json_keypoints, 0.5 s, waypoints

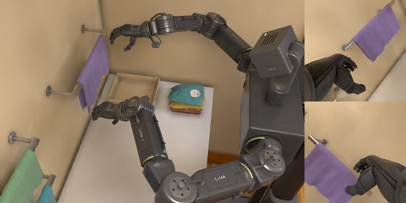R 627 -203 1317, 55 8 -83, 83 11 55, 48, tips 13 9 105, 17 70 105, 4 70 105, -10 70 102, -23 71 92. L 604 83 1217, 29 -10 -95, -93 23 -30, 48, tips 13 -9 105, 18 -70 105, 3 -70 105, -11 -70 102, -24 -72 92. Base. Camera 302 765 2121, 13 -65 -75, -98 -20 0
{"right": {"points": [561.9, -212.3, 1417.1, 599.3, -206.8, 1298.2, 655.5, -199.0, 1335.8], "thumb": [12.6, 9.2, 104.8], "index": [17.4, 69.8, 105.1], "middle": [3.6, 69.8, 105.2], "ring": [-10.2, 70.4, 102.1], "little": [-23.2, 71.5, 91.6]}, "left": {"points": [569.7, 95.2, 1331.3, 572.7, 91.2, 1206.7, 635.7, 75.7, 1227.3], "thumb": [12.7, -9.0, 104.8], "index": [17.6, -69.8, 105.2], "middle": [3.5, -69.5, 105.4], "ring": [-10.7, -70.1, 102.1], "little": [-23.6, -71.9, 91.8]}, "base": [0.0, 0.0, 0.000]}

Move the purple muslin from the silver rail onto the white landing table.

{"right": {"points": [605.6, -245.7, 1437.1, 638.1, -244.1, 1316.7, 696.6, -242.2, 1351.9], "thumb": [12.6, 9.0, 104.8], "index": [18.2, 70.2, 105.1], "middle": [3.6, 69.7, 105.2], "ring": [-10.2, 70.2, 102.1], "little": [-23.3, 71.7, 92.3]}, "left": {"points": [597.4, -1.6, 1423.3, 623.0, -13.4, 1301.8, 683.4, -16.2, 1334.0], "thumb": [12.8, -8.7, 104.8], "index": [17.6, -70.0, 105.2], "middle": [3.5, -69.7, 105.4], "ring": [-10.7, -70.2, 102.1], "little": [-23.5, -71.9, 91.8]}}
